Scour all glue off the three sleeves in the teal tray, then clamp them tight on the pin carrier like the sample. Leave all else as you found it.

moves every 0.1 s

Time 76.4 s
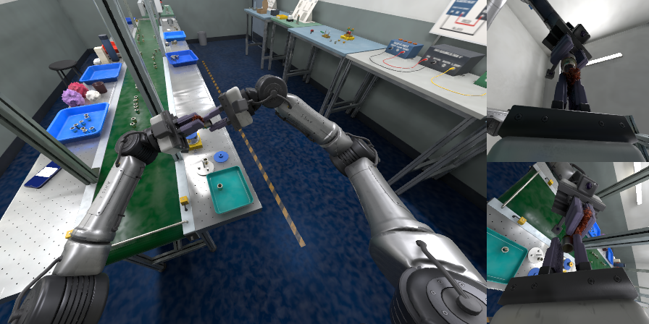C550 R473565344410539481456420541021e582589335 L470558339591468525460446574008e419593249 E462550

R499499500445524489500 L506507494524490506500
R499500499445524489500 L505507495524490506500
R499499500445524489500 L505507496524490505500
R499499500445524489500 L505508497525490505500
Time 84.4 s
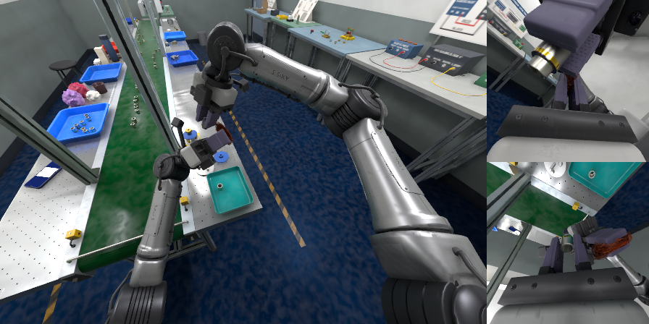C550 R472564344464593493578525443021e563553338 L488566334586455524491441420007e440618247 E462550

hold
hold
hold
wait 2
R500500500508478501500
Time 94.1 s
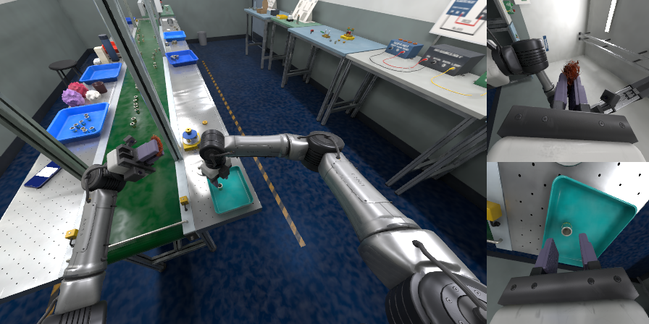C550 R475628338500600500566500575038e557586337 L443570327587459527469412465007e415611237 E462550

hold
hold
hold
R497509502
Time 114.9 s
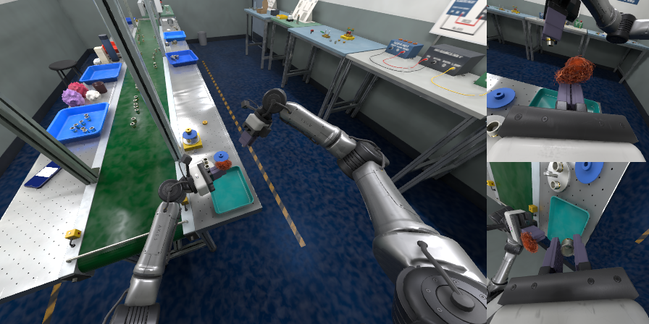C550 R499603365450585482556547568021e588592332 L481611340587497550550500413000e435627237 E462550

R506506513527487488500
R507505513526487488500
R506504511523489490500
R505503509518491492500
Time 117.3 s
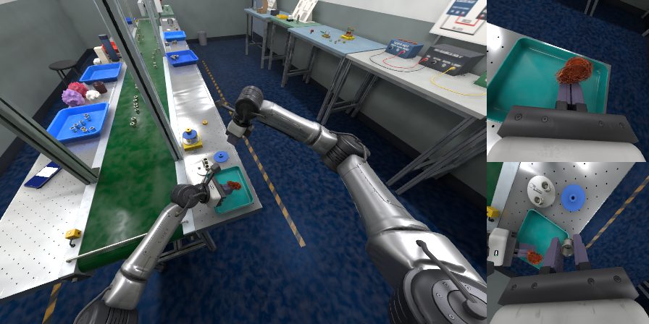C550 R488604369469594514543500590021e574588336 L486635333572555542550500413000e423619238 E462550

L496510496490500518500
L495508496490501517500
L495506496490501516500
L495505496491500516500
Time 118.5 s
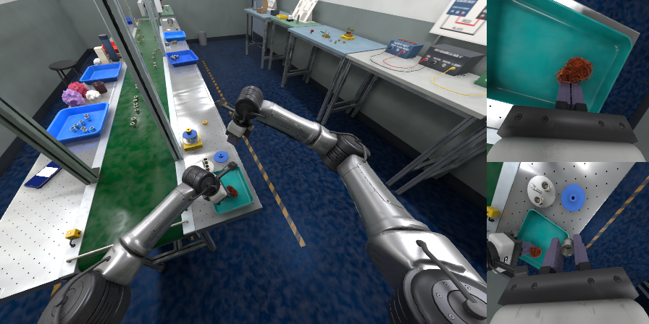C550 R488604369469594514543500590021e574588336 L481640330537590521549500413000e424600249 E462550

hold
L500500500500500500540
L500500500500500500540
L500500500500500500540
L500500500500500500540
L500500500500500500540
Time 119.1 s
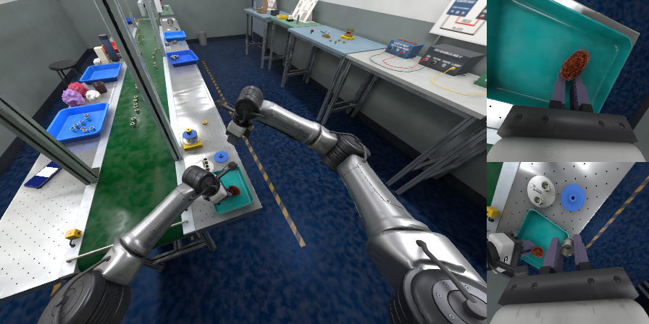C550 R488604369469594514543500590021e574588336 L481640330537590521550500413016e424600249 E462550

L500500500500500500533
hold
hold
hold
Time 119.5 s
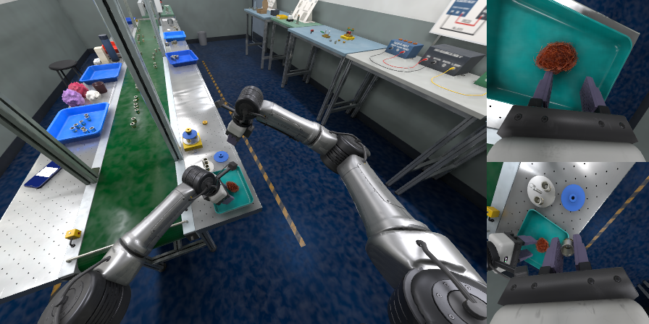C550 R488604369469594514543500590021e574588336 L481640330537590521550500413049e424600249 E462550

hold
L498494499499500500506
L495484497
L494474497498500503500
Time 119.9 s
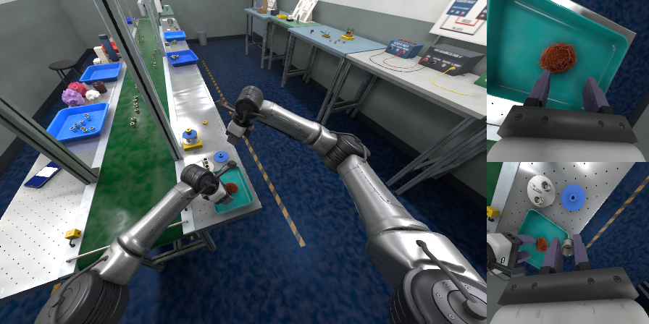C550 R488604369469594514543500590021e574588336 L481637330537591521550500413055e423599249 E462550

L497467498496500508500
R500500500 L501467500495500510500
L503474501495500508500e510479512
L502485501497500505503
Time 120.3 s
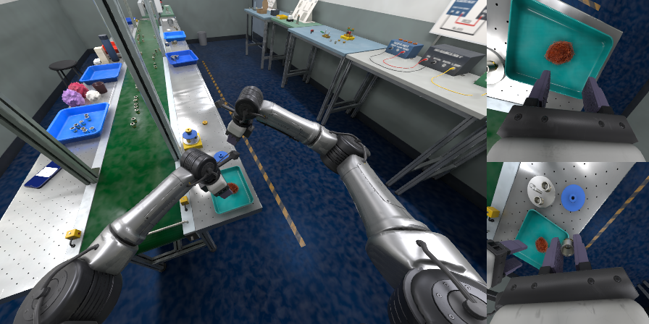C550 R488604369469594514543500590021e574588336 L480624329526595515550500413055e424589253 E462550

hold
L499499499499500501500
hold
hold
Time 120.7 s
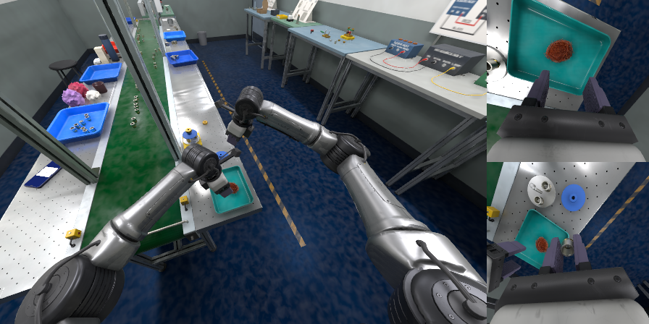C550 R488604369469594514543500590021e574588336 L480623329524596513550500413058e426587254 E462550

hold
hold
L500500500
hold
hold
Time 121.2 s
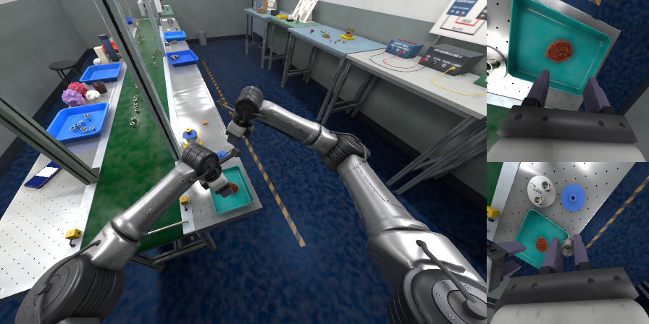C550 R488604369469594514543500590021e574588336 L480623329524596513550500413058e426587254 E462550

L501502502500505502497
L502504504500511503500
L503506506501518505500
L504508507501523506500
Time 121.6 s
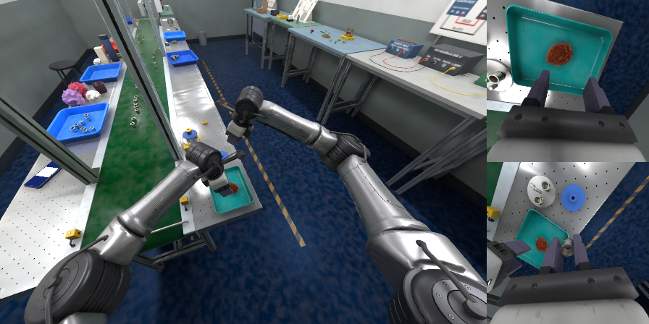C550 R488604369469594514543500590021e574588336 L481625331521597510532503405056e429586256 E462550

L505510508500528507500
L505511509500531508500
L505511510500532509500
L505511511501532509500
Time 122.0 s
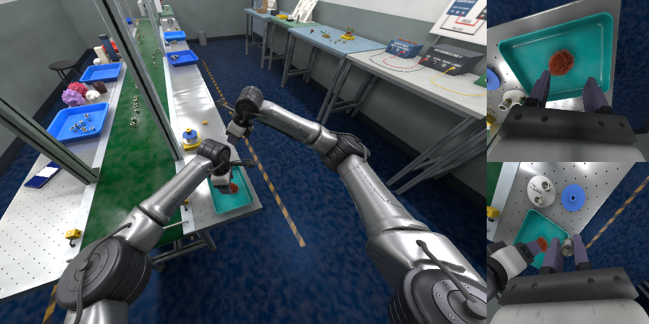C550 R488604369469594514543500590021e574588336 L483629335512599502487503401055e438584261 E462550

L505511510501531509500
L504512509501529508500
L503513507500524507500
L502514506500517505500
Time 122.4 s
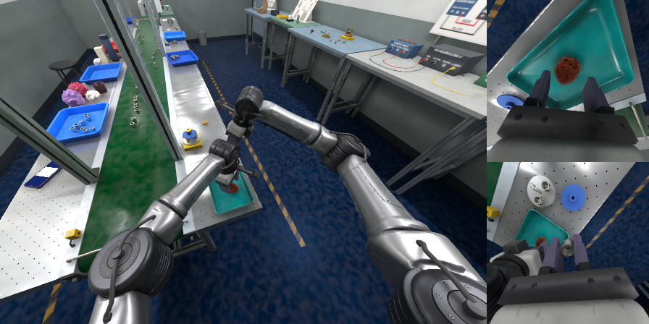C550 R488604369469594514543500590021e574588336 L485635338502600500451501413055e449583264 E462550

L501514503500509503500
L500514501500504501500
L500514500
L500513500501500500460
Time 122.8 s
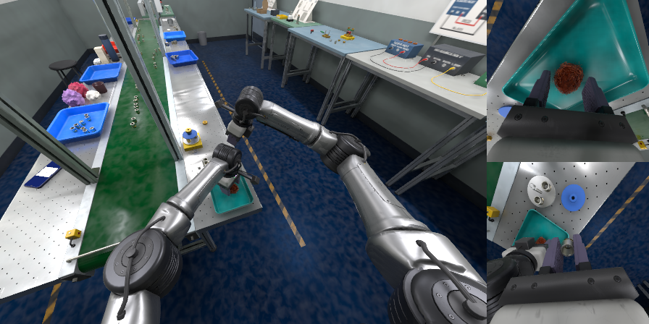C550 R488604369469594514543500590021e574588336 L485641339500600500446500416055e453585264 E462550

L500508500501500500460
L500503500500500500460
L500500500500500500460
L500499500500500500460
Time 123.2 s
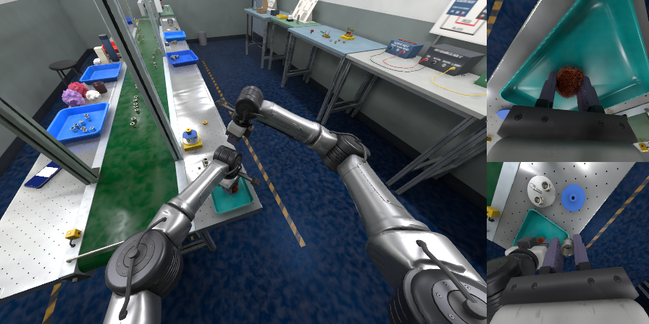C550 R488604369469594514543500590021e574588336 L485642339500600500445500416032e453586264 E462550

L500499500500500500490
L500500500500500500490
L500500500500500500490
L500500500500500500491
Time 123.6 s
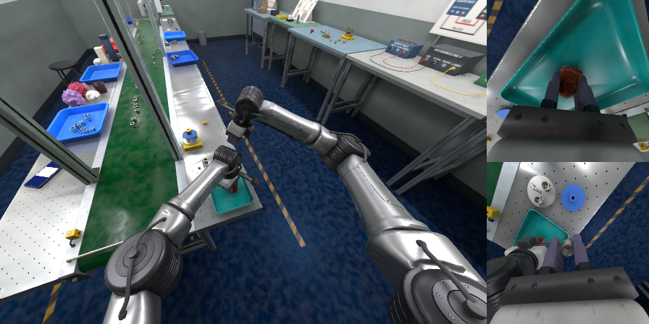C550 R488604369469594514543500590021e574588336 L485642339500600500445500416026e453586264 E462550

L500500500500500500490
L500500500500500500490
L500500500500500500493
L500500500500500500495
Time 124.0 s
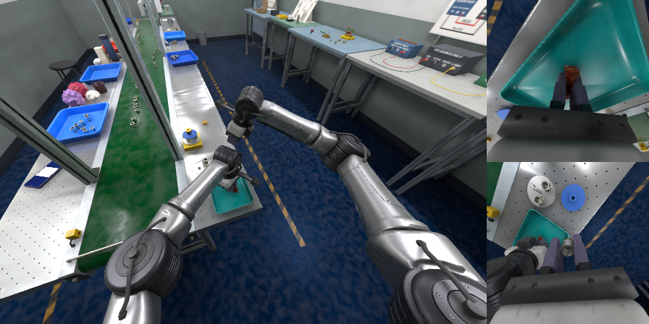C550 R488604369469594514543500590021e574588336 L485642339500600500445500416018e453586264 E462550

L500500500500500500495
L500500500500500500491
L500500500500500500493
hold
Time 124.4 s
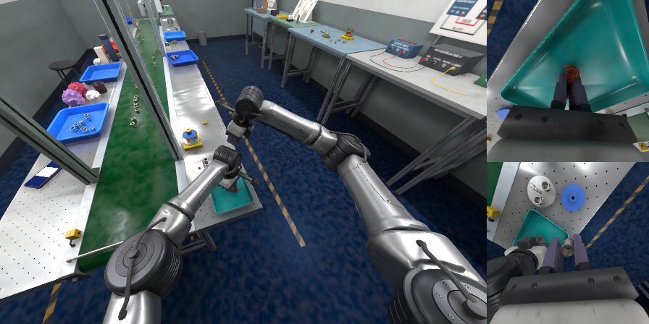C550 R488604369469594514543500590021e574588336 L485642339500600500445500416009e453586264 E462550

hold
L500500500500500500494
L500500500500500500495
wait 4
L500489500
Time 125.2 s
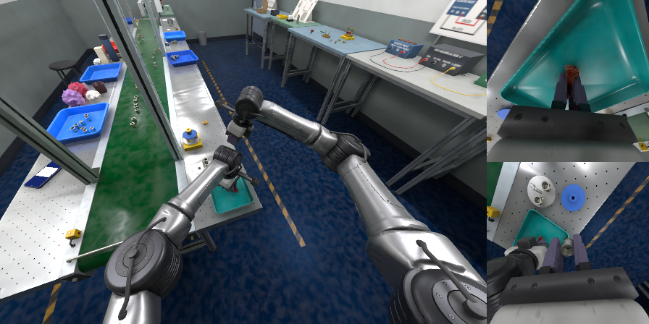C550 R488604369469594514543500590021e574588336 L485642339500600500445500416008e453586264 E462550

L500477500500499499500
L499464500499496496500
L497457499498492492500
L496454498496486484500
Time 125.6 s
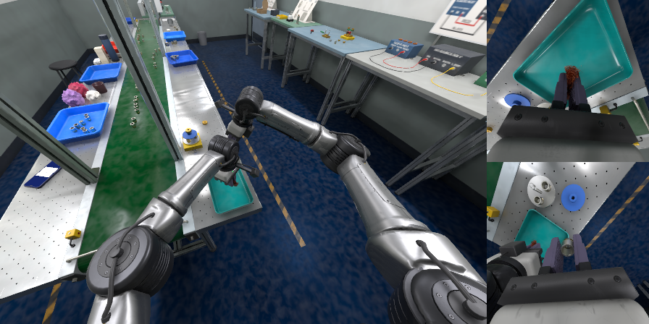C550 R488604369469594514543500590021e574588336 L485628339506600499450502413008e449580264 E462550

L494455497495480478500
L493457496494477474500
R499501499 L492458496494476473500
R499507494500499499500 L492459497494476473500
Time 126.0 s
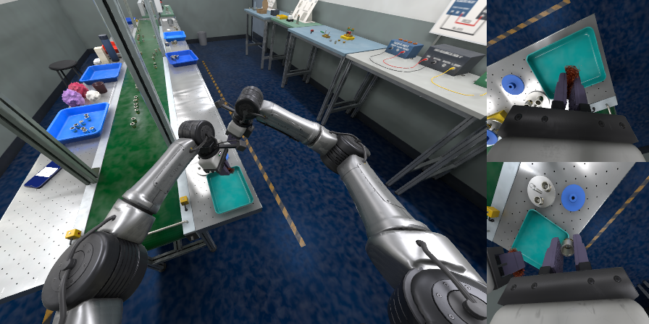C550 R488604369469594514543500590021e574588336 L482610337540592499482507402008e437578261 E462550

R499515487499498497500 L493459497494476473500e472511487
R498524480498497496500 L493460497493477473500e476515487
R496530474497496495500 L492463497491478472500
R496536470497495494500 L491467497488481471500
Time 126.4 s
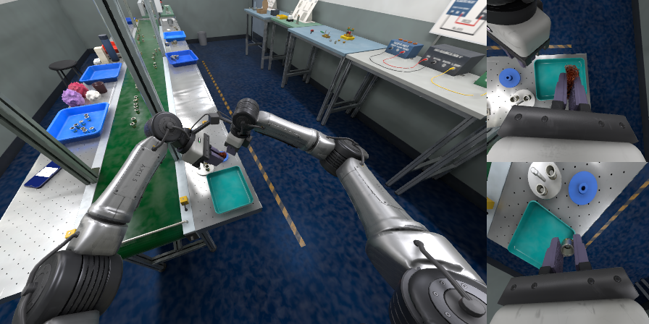C550 R487613361474596511539500592021e574592335 L479593336570571509516497401008e426582256 E462550

R496537471497496493500 L490472497485484470500
R496536477498497495500 L490477497483487470500
R497532483499498497500 L490480496482489470500
R498530489 L490483496482492470500
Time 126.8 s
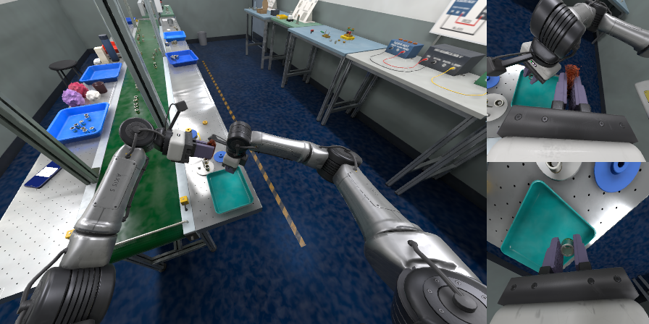C550 R485628352480598507535500594021e573598334 L474582334591538513527465411008e422590252 E462550

R498527493 L490485497481493469500
R498522496 L489487497481494469500
R499517498 L488489497481495469500
R499512499 L488490497481497469500
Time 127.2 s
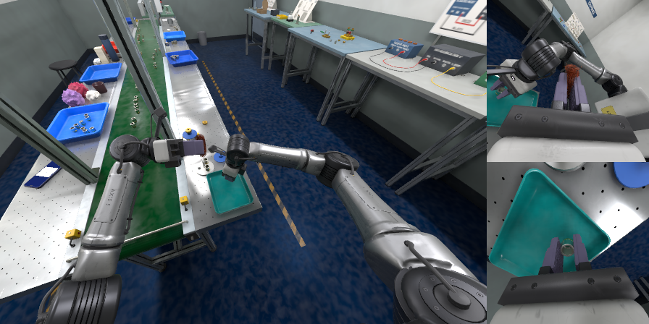C550 R484638349481598507534500594021e573602332 L469576333599500516512433427008e423601248 E462550

R500508500 L488492497481498470500
R500504500 L489493498482498472500
L489494498485498476500
R500500500 L492496499489499482500
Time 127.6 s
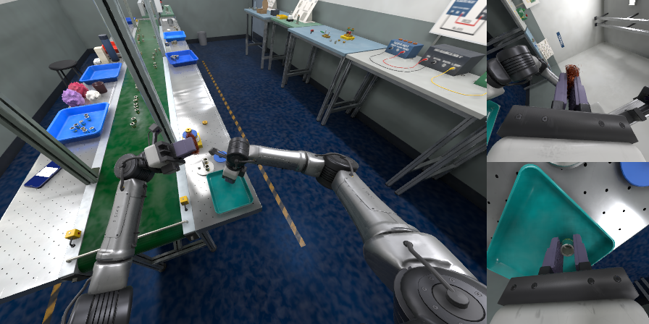C550 R484640349481598507534500594021e573603332 L464572332591466523483417446008e425613243 E462550

L494497500493500488500
L497498500496500493500
hold
hold
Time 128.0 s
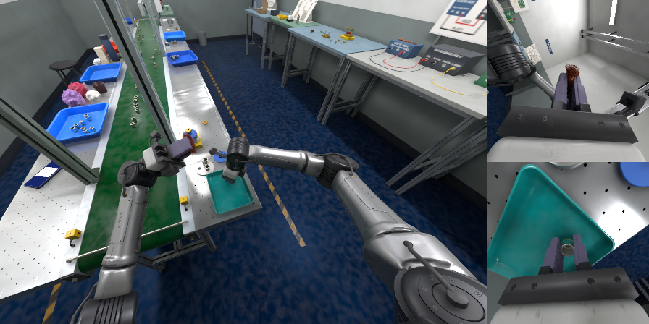C550 R484640349481598507534500594021e573603332 L463572332587457526473416452008e426616242 E462550

hold
R500500500500500500515
hold
hold
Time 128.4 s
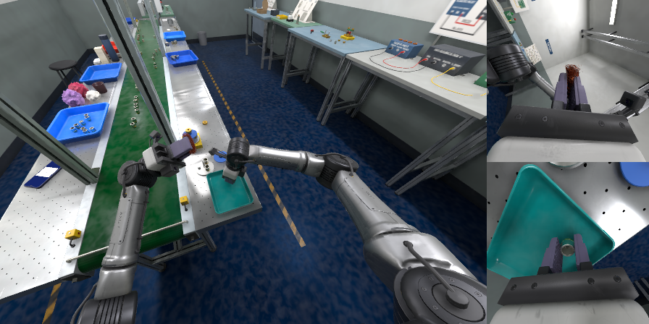C550 R484640349481598507534500594028e573603332 L463572332587458526473416452008e426616242 E462550

hold
hold
hold
R500499500500500499500
R500497500499500497500
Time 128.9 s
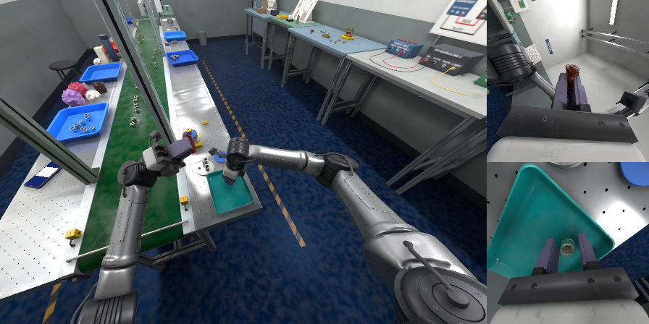C550 R484640349482598507534500594036e573603332 L463572332587458526474416452008e426616242 E462550

R500495500498500495500
R500493500497500493500
R501492499497500492500
R501491500497500491500
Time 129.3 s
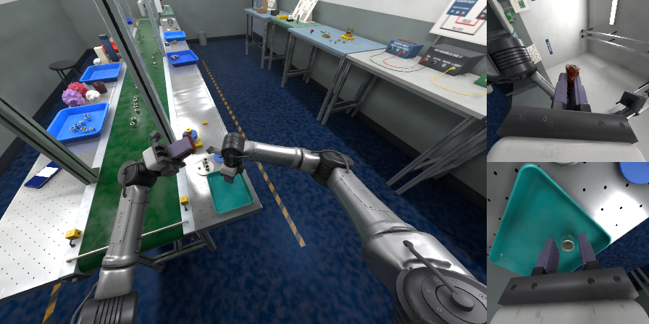C550 R485637349492600503535500594036e569601333 L463572332587458526474416452008e426616242 E462550

R501492499497500492500
R500494499498500494500
R501497500499500496500
hold
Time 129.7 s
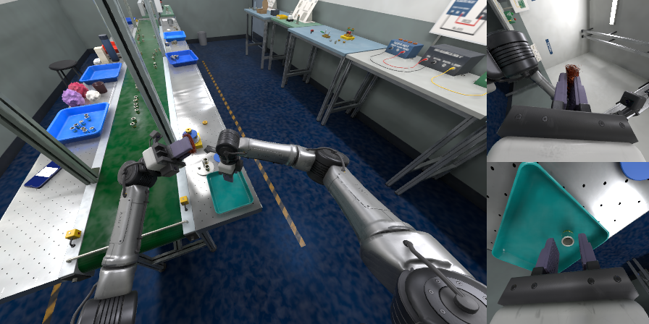C550 R485635349500600500535500594036e565599334 L463572332587458526474416452008e426616242 E462550

R500499500
hold
hold
R499504500
R499509500499500500500
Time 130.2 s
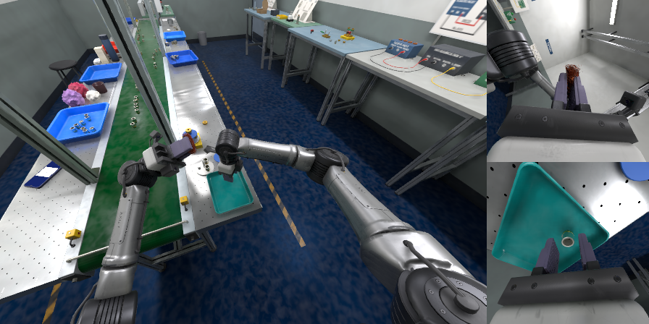C550 R485636349500600500535500594036e565599334 L463572332587458526474416452008e426616242 E462550

R499511500
R500508500
R500505500
hold
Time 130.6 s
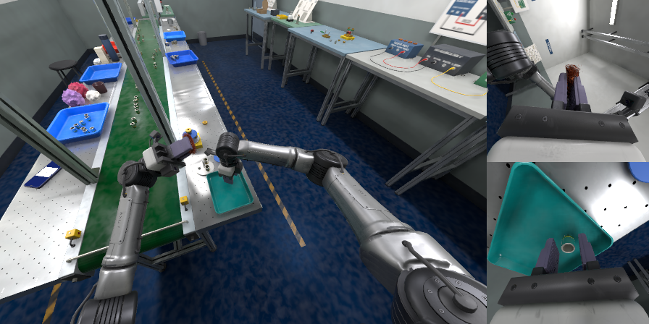C550 R485639349500600499534501594036e564601333 L463572332587458526474416452008e426616242 E462550

hold
R500500500500500500464
hold
hold
hold
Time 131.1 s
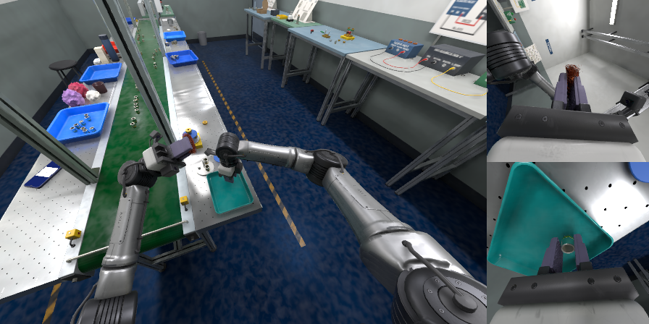C550 R485639349500600499534501594022e564601333 L463572332587458526474416452008e426616242 E462550

hold
hold
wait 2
R500489500 L508501501502499501500
R500476500500500501500 L516502502505498501500
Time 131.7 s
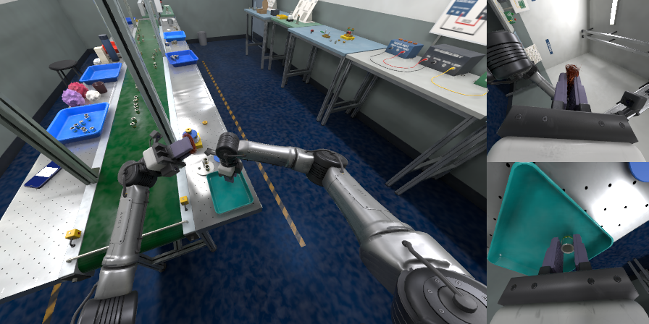C550 R485637349500600499535501594021e564600334 L464572332587458526474417451008e427616242 E462550

R500462500499500504500 L523502503506497501500
R499454499498500508500 L525501503506497501500
R497449498497500515500 L523499503504498501500
R496446497495500522500 L516497503
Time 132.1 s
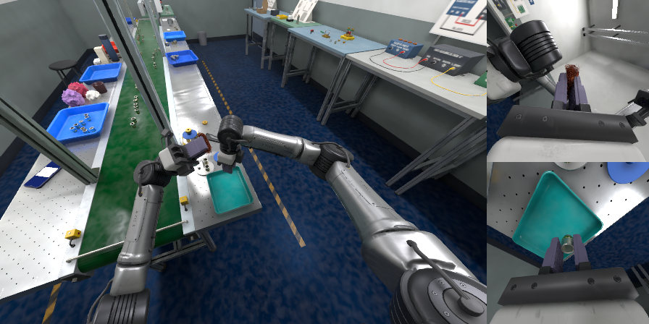C550 R484619348487599497534507594021e567594335 L473572333586457526477420444008e432618243 E462550

R495445497494500525500 L509497502
R495445497494500526500
R495444497494500526500
R496444497494500527500
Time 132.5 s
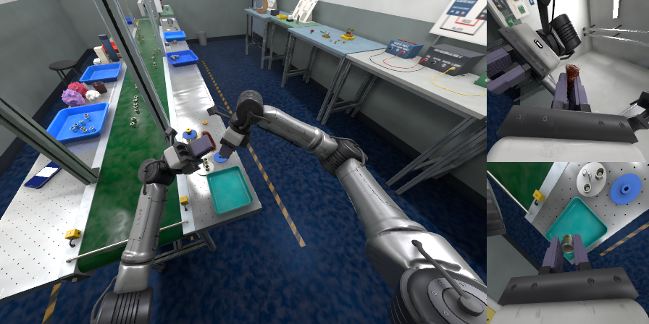C550 R482596347453587490528526592021e575591335 L476571334586457526478420444008e433618244 E462550

R496443497494500527500
R495444497495500527500
R491449496495500527500
R486456496494500527500
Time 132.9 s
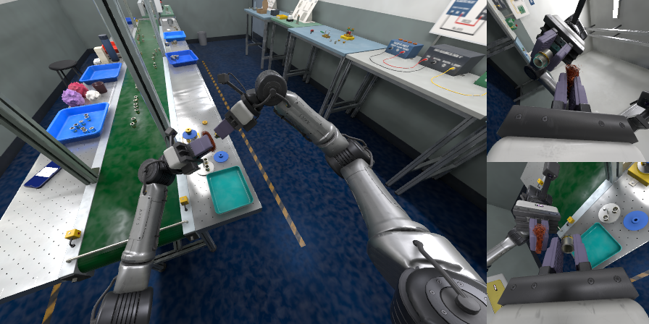C550 R480572346423562484515541590021e579592335 L476571333586457526477420444008e433618244 E462550

R482472495495500523500
R481487496496500518500
R487497497498500510500
R494500499499500504500
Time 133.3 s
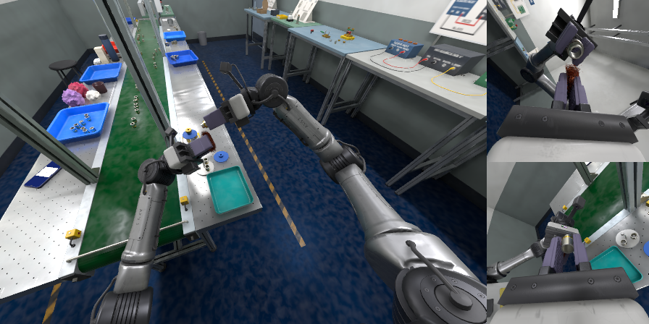C550 R473565344410539481503549587021e576597334 L476571333586457526478420444008e433618244 E462550

R499500500
hold
hold
L501497503
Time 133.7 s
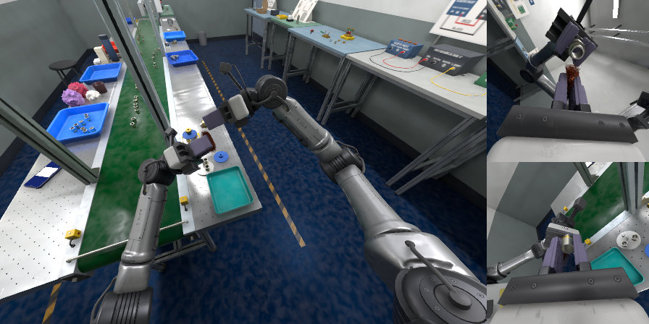C550 R473564344410538481502549587021e576598333 L476571333586457526477420444008e433618244 E462550

R499500500500500499500 L501494507
L500493510
R499500501497501499500 L498495510502500500500
R500500500480508496500 L499498509509496502500
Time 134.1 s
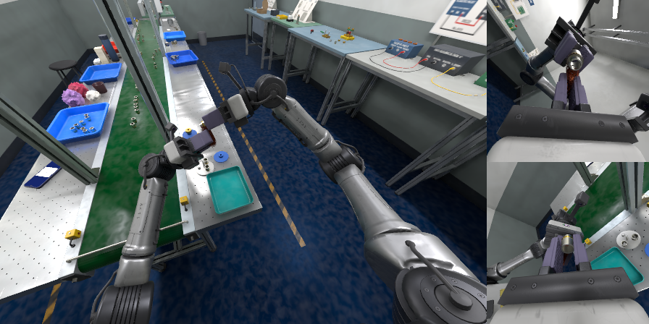C550 R473564344410539481503550586021e575597334 L476569337587457525477421443008e434614247 E462550

R500500499461516492500e500500500 L500502507517492504500
R500500499451521489500 L502504506521491505500
R500501499450522489500 L502504506522491505500
R500500499449522489500 L501504507522490505500
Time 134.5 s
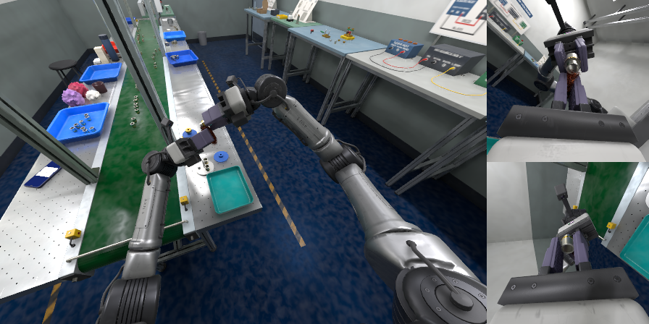C550 R473564345410539482531588537021e576596334 L476570339586455523490439421008e439613250 E462550

R499500498449521490500 L501504507522490504500
R499500497449521490500 L501504507521490505500
R499499496449521490500 L502505509521490505500
R499500499449522489500 L500502508522490505500
